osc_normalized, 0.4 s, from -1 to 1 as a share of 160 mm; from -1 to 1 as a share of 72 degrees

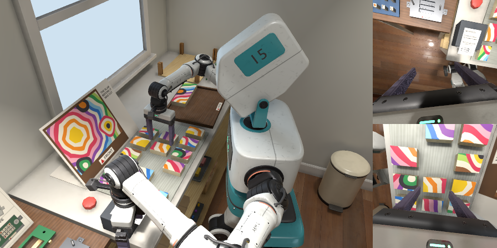R 426 -224 927, -1 -1 -100, 93 -36 0, 94. L 419 340 1052, 0 0 -100, 0 -100 0, 128. Base. Camera 244 796 1805, 5 -79 -61, -100 -7 1

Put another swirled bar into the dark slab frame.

[0.012, 0.084, -0.026, 0.003, 0.000, 0.041, -0.47, 0.000, 0.000, 0.000, 0.000, 0.000, 0.000, -1.00, 0.000, 0.000, 0.000]
